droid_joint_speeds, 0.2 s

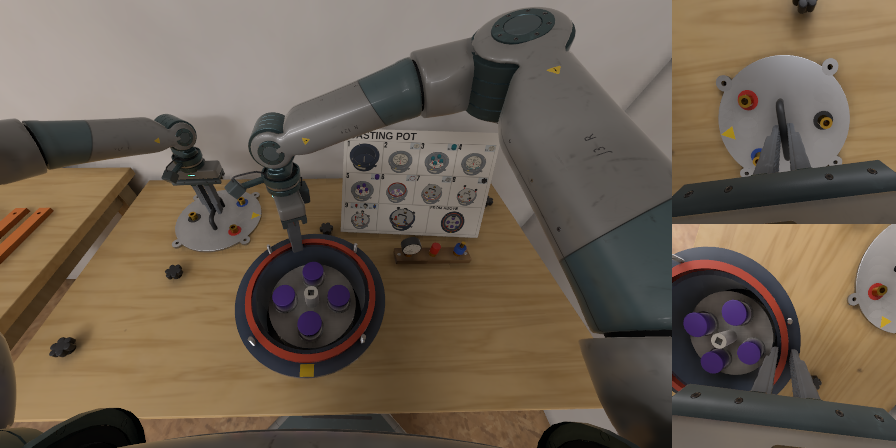R joints 105 0 -108 100 -75 71 -18, 483 108 129, -4 -2 -100, 92 38 -5, 22. L joints 95 49 -114 83 -84 71 -142, 666 396 44, 0 0 -100, -8 100 0, 14. Torso joints 642. Base. Camera 133 4 604, 65 1 -76, 2 -100 0

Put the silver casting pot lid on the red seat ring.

[0.24, 0.12, 0.06, 0.07, 0.22, 0.05, 0.27, 0.83, 0.10, 0.02, 0.02, 0.04, 0.03, 0.10, -0.01, 1.00, -0.001, 0.000, 0.000, 0.00]
